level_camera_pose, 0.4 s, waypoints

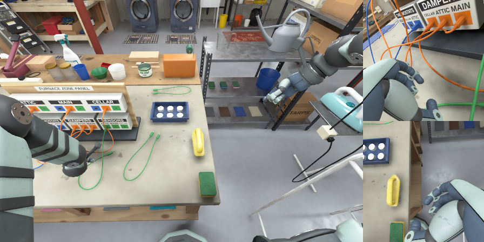R 269 325 373, -76 57 -31, 28 72 64, 20, tips 14 17 91, 14 62 92, 5 37 62, -8 34 55. L -426 626 325, 5 94 35, 92 9 -37, 19, tips 14 -17 91, 14 -62 92, 5 -37 62, -8 -34 56. Base. Head -8 49. Camera 676, 0 75 66, 100 0 0
R567581343424557469528572564020t500500500i500500500m500500500r500500500 L394656331505594535592509463019t500500500i500500500m500500500r500500500 B500500500 E500500

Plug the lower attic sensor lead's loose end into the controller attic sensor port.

Rr500500501 L392656330519595523574502433019
